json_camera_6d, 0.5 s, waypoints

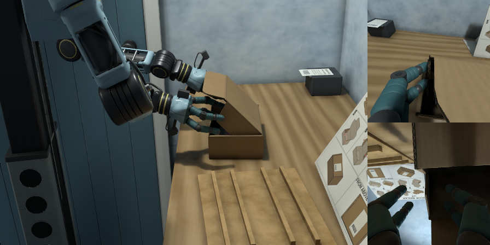R 94 -14 1221, 97 24 -2, 13 -44 89, 69, tips 18 -47 130, 19 39 132, -19 38 132, -19 -39 132. L 138 -97 1404, 92 38 12, -1 32 -95, 0, tips 19 7 131, 19 -6 131, -19 -8 130, -19 5 131. Base. Camera 610, -5 -91 -40
{"right": {"position": [0.094, -0.014, 1.221], "rotation": [-0.206, 0.865, 0.459, 0.129, -0.441, 0.888], "gripper": 0.069, "thumb": [0.018, -0.047, 0.130], "index": [0.019, 0.039, 0.132], "middle": [-0.019, 0.038, 0.132], "ring": [-0.019, -0.039, 0.132]}, "left": {"position": [0.138, -0.097, 1.404], "rotation": [0.395, -0.868, -0.301, -0.011, 0.323, -0.946], "gripper": 0.000, "thumb": [0.019, 0.007, 0.131], "index": [0.019, -0.006, 0.131], "middle": [-0.019, -0.008, 0.130], "ring": [-0.019, 0.005, 0.131]}, "base": [0.000, 0.000, 0.000]}

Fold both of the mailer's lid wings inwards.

{"right": {"position": [0.057, 0.006, 1.148], "rotation": [-0.248, 0.867, 0.431, 0.088, -0.423, 0.902], "gripper": 0.108, "thumb": [0.018, -0.062, 0.131], "index": [0.019, 0.061, 0.131], "middle": [-0.019, 0.061, 0.131], "ring": [-0.019, -0.061, 0.131]}, "left": {"position": [0.138, -0.096, 1.403], "rotation": [0.398, -0.867, -0.301, -0.011, 0.324, -0.946], "gripper": 0.000, "thumb": [0.019, -0.007, 0.123], "index": [0.019, 0.017, 0.117], "middle": [-0.019, 0.014, 0.118], "ring": [-0.019, -0.015, 0.120]}, "base": [0.000, 0.000, 0.000]}
